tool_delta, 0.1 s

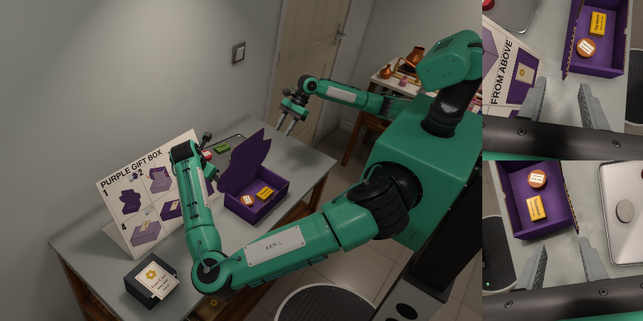R 244 852 1196, -39 83 -39, -68 2 73, 40. L -29 859 910, 36 81 46, 78 1 -63, 40. Base. Camera 1082, 6 65 76, 100 -9 0

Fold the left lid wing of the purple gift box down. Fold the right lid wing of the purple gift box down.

R493522503506502488501 L500500500500500500500 B500500500
